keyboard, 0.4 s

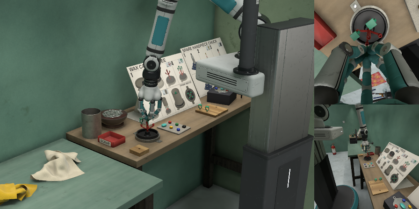R -32 749 1878, -6 100 5, 78 8 -62, 7, tips 0 -13 146, 13 -4 146, 6 9 144, -6 9 145, -11 -3 146. Base. Camera 865, 0 35 94, 100 -1 0

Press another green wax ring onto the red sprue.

> f11 z16 index 0 -1 0 middle 1 0 1 ring -1 0 1
